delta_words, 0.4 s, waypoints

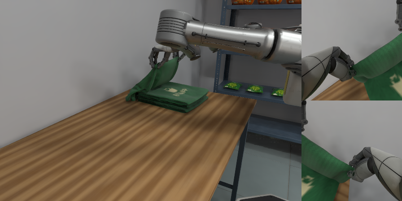R 158 263 1362, -29 94 19, -77 -35 54, 4, tips 17 43 133, 26 63 135, 7 64 136, -11 57 131. L 33 263 1180, -28 94 19, 77 34 -53, 4, tips 18 -44 133, 24 -64 136, 6 -66 136, -11 -60 132. Base. Camera 475, 0 36 93, 100 0 0

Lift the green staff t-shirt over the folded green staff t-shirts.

R right 19 down 20 near 13 tipaway 0 close 4t501515495i497488496m499494497r500500500 L right 19 down 19 near 12 tipaway 0 close 4t501485494i499510497m500505497r500500500 B500500500
